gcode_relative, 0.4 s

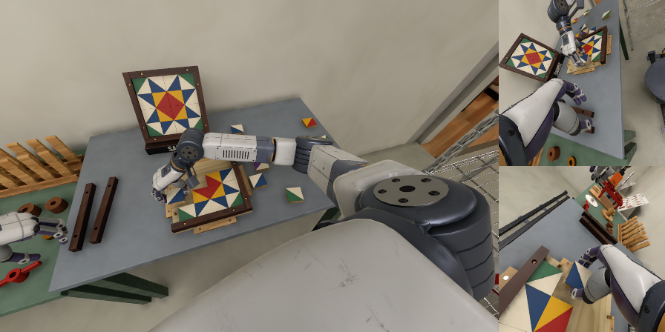R 513 -18 861, 1 0 -100, 30 95 0, 49, tips 16 14 124, 24 78 125, 7 78 125, -10 42 56, -22 42 51. L 479 270 962, 0 1 -100, -26 97 1, 38, tips 15 -20 125, 24 -74 125, 6 -73 125, -10 -40 66, -21 -39 59. Base. Head -35 52. Camera 111 -43 1433, 50 -35 -79, -57 -82 0

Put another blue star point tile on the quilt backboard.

T1 G91 G1 X0.4 Y-0.2 Z-15.0 A-0.1 B0.7 C0.1 S34.6
